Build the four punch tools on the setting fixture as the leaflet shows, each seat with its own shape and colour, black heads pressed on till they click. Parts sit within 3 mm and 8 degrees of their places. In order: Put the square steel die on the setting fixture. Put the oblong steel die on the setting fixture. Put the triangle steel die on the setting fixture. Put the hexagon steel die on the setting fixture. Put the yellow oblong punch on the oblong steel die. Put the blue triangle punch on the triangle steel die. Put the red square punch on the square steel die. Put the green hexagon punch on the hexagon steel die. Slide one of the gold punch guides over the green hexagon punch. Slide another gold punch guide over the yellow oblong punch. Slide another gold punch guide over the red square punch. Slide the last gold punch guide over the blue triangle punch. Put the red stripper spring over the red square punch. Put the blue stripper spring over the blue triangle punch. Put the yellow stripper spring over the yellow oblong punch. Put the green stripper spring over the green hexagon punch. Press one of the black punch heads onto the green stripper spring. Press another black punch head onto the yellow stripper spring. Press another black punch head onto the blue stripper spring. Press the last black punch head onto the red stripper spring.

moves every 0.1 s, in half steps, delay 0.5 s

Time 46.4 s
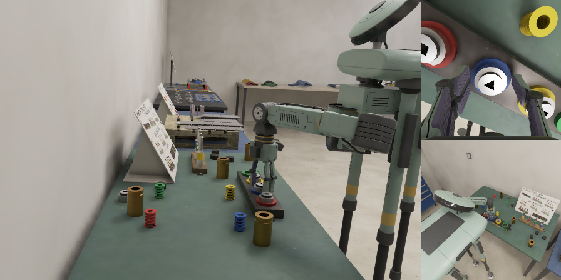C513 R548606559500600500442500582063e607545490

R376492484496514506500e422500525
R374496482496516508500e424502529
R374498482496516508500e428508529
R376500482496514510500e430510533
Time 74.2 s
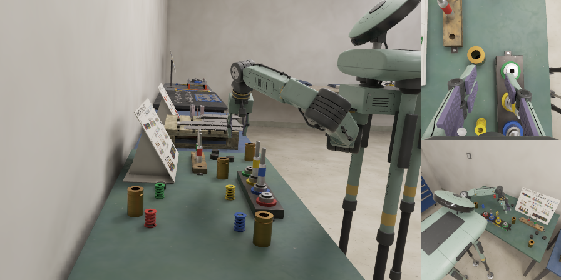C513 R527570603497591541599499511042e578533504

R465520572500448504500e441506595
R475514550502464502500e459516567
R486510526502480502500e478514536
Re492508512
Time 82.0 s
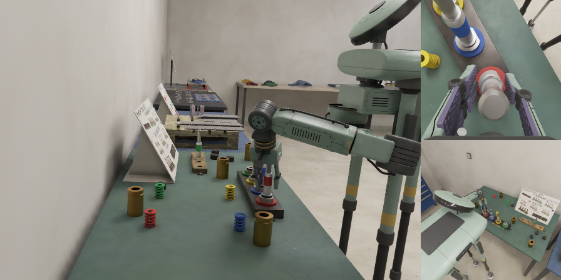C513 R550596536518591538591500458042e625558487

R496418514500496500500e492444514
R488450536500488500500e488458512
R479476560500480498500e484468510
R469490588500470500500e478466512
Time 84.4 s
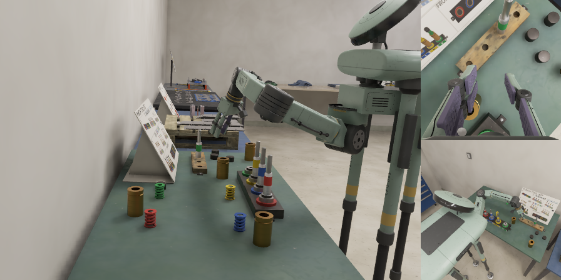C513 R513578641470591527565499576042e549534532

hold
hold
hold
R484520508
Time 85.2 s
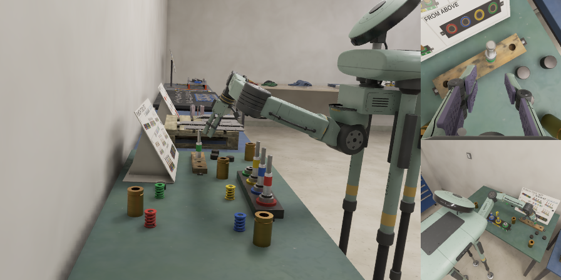C513 R506583662462591519543499590042e537536561

R472562514
R480548510
R488532506500500500460
R494516504500500500460
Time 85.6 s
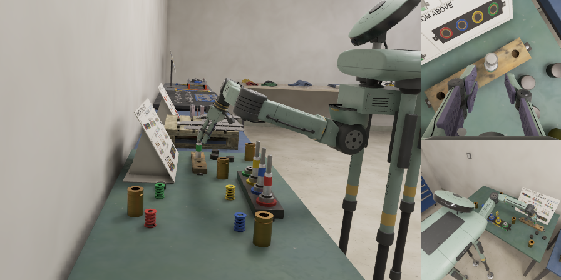C513 R499592665462591519543499590042e535540564

R496508502500500502460
R498502500500500502461
R500500500500500500500
hold
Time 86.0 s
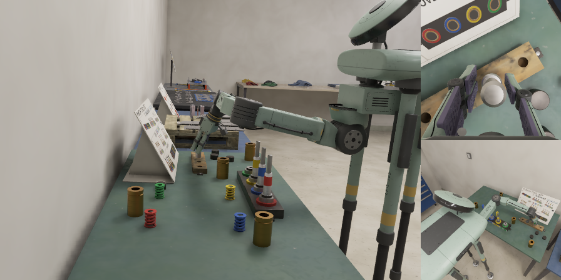C513 R493604668462591519543499590042e533547567

hold
hold
hold
R500486500
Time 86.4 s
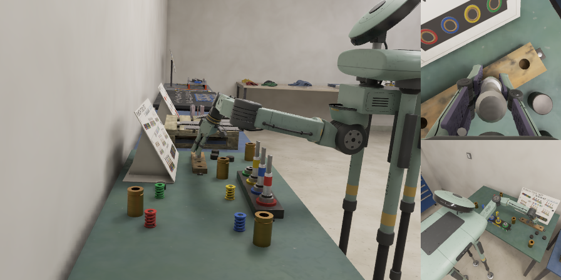C513 R492606668462591519544500590024e533548568

R500474500
R500472500
R502478500
R502486500e502490500
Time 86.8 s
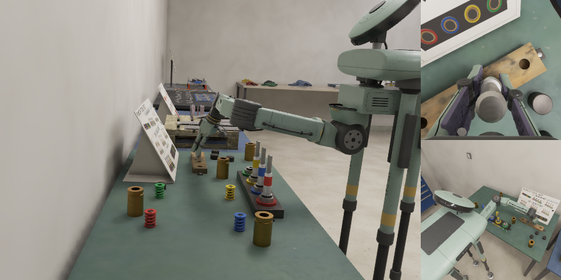C513 R492606668462591519543500590024e533549568

Re502490500
hold
hold
R510474488500496500500
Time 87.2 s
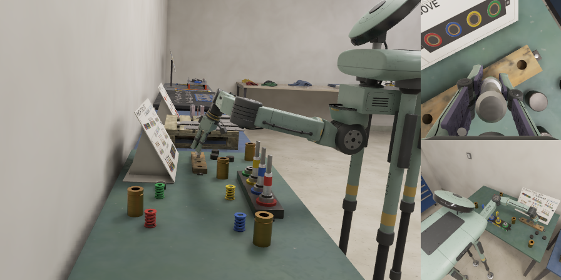C513 R492602668462591519543500590024e533547568

R522450474500490500500
R537434456500482500500e516456468
R549434441500476500500e523448456
R561452427500470500500e525458446
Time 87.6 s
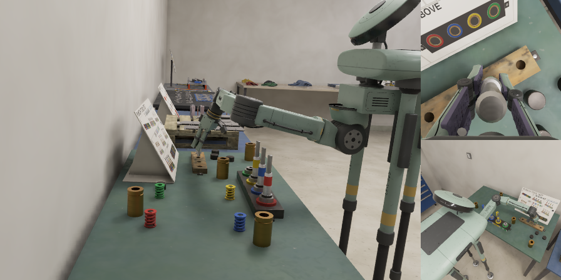C513 R492601668462591518543500590024e533546568

R569476417498466498500e515496444
R575490411498464498500
R579496405500462498500
R581498403498460498500
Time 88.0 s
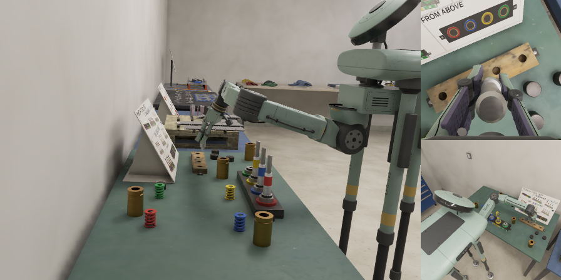C513 R498590661460590515534500594024e535540564

R581500403498460498500e533480444
R581502405498460498500e537476444
R581504405498460498500e537482444
R573510413498464498500e535490448
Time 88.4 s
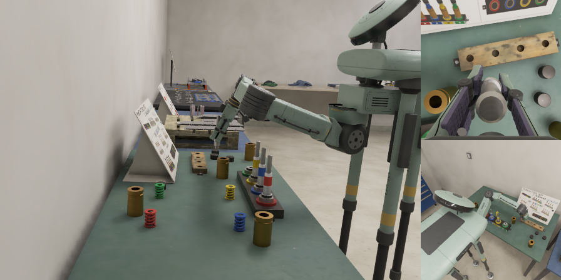C513 R514585643457590505509499600024e539536551

R563518425498468498500e531492456
R545524447500478498500
R526524468500488500500
R512518486498494498500
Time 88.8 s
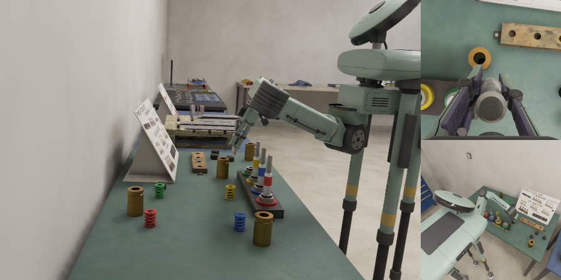C513 R531585621458590492480499598024e547532538

hold
R500500500
hold
hold
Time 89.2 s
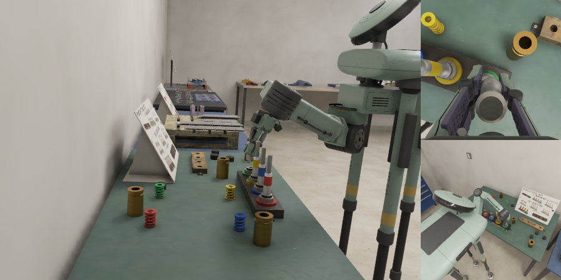C513 R543590607461591485461499592024e553531528

hold
R504500500500498500500
R504504500
R502510502500498502500
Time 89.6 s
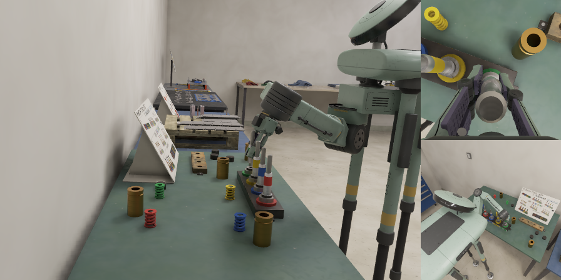C513 R544591606462591483460500591024e554532527

R502514502
R502510500500500500500
hold
hold
hold
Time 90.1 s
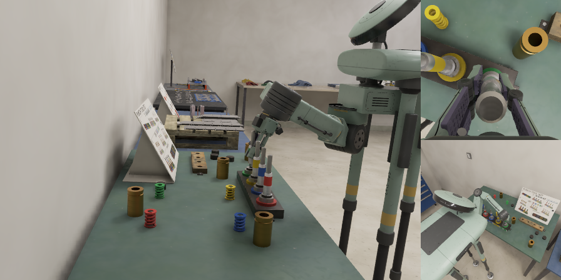C513 R544592606462591483459500591024e553532527

R500506500
R500514500500500500517
hold
hold
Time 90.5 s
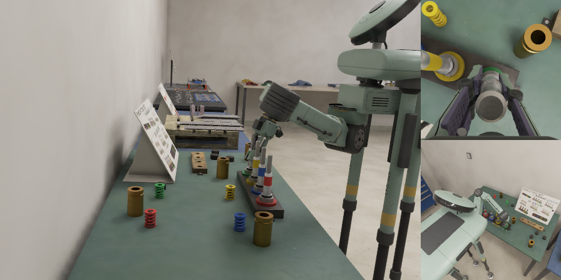C513 R545594606461591483458500591024e553532528

R500500500
hold
hold
R500496500
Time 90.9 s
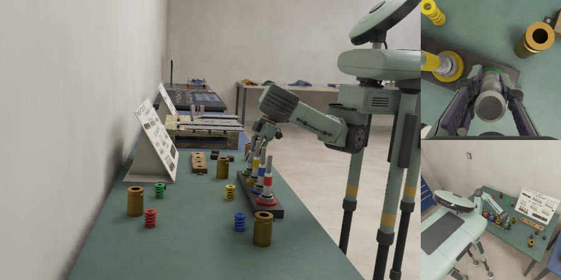C513 R544596606461591483458500591027e552533528

R500472502502500498500
R500442506504500498500
R502412512508500496500
R502396516512500494500
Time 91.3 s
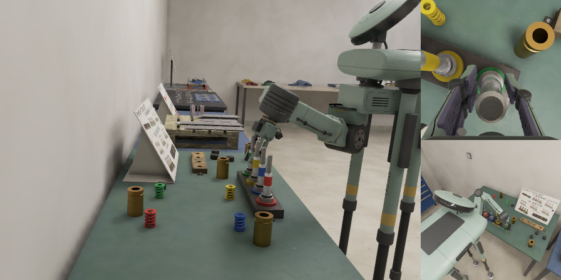C513 R544596606461591483458500591041e552533528

R502402520512500494500
R502420526510500494521e506474512
R503454544506500492500
R505482568504500490500
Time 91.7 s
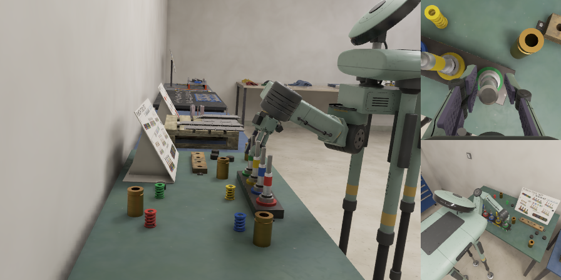C513 R545587607462591485459498591041e554532527

R507512590500500488500
R509528606498502488500
R511536614496502488500e444508623
R511538620498502488500e442530631
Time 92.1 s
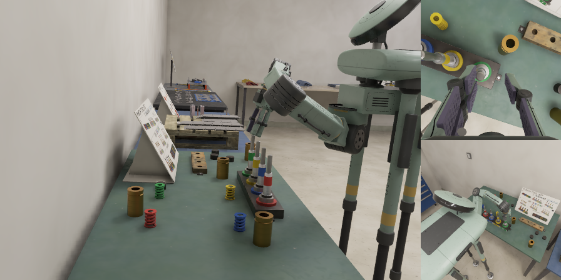C513 R545568612467594493458492591046e556527527

R511540618502502488500
R511540618506500486500
R511538616508500484500
R511540618510502484500
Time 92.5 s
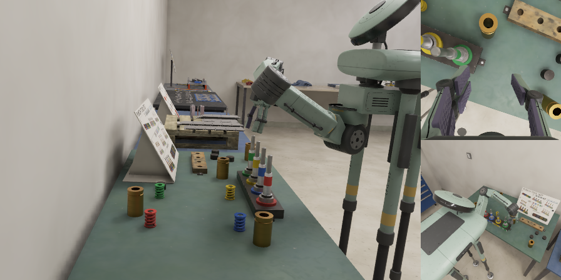C513 R547571633476597492458497591062e548522546

R509538610510502486500e493534586
R509534602508500486500e499530578
R507526578508500490500e501526560
R505520552506500494500e502520538
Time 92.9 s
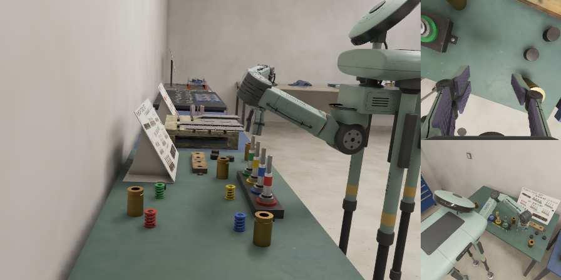C513 R550579659487599493458501591062e539528573

R502510526504500496500
hold
hold
R500500500
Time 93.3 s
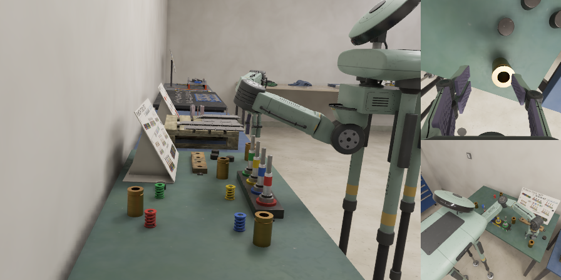C513 R552587682498600498459501591062e537535593

R500504500
R500524500
R502544500
R502554500
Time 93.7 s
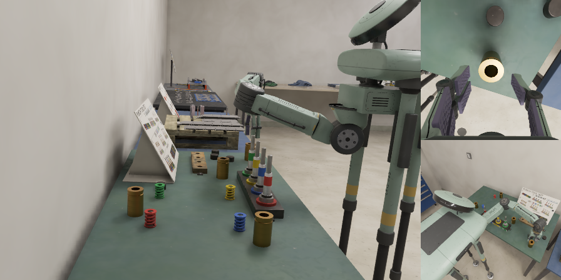C513 R552589687500600500459500591062e537538599

R500552502
R500544500e496516498
R500530500500500500460
R500516500500500500460
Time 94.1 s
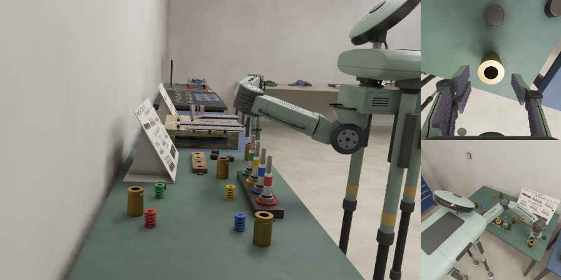C513 R552592687500600500459500591062e537539599

R500506500500500500460
R500502500500500500460
R500500500500500500460
R500500500500500500490
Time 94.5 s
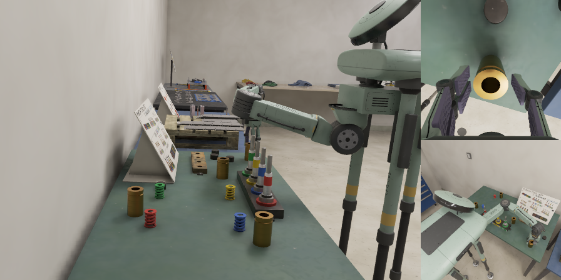C513 R552603688500600500459500591062e536544599

R500500500500500500490
R500500500500500500490
hold
hold
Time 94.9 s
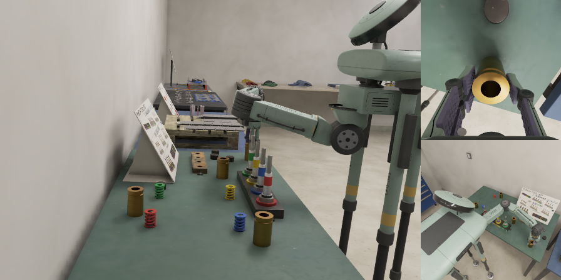C513 R552604688500600500459500591046e535545599

R500476490
R498448478
R496422460
R495404442e503452444
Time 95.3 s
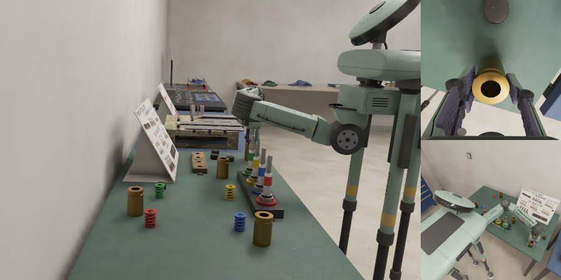C513 R552604688500600500459500591046e535545599

R493404424e505450426
R493414414500500500500e507460418
R491428404e507474408
R491436396e509480402
